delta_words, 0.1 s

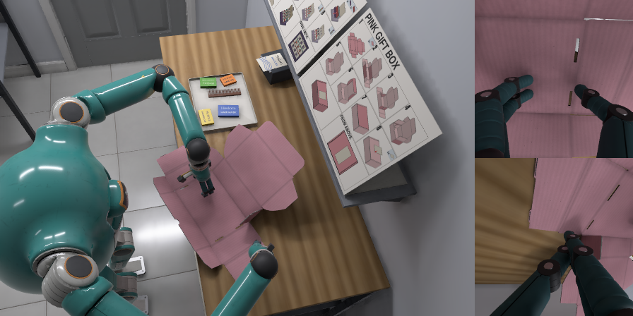R 157 1206 377, 10 89 44, -80 -19 57, 0, tips 0 24 142, 12 23 158, -12 21 157. L -48 1269 640, 2 100 1, -55 0 84, 59, tips 0 39 145, 12 -37 147, -12 -38 146. Base. Camera 2120, 6 86 51, 100 -7 0

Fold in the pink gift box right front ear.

R right 24 down 13 away 24 tipnear 4 cw 17 tipright 5t500514491i500490499m500492499 L left 7 up 1 away 39 ccw 6 open 1t500500500i500500500m500500500 B500500500
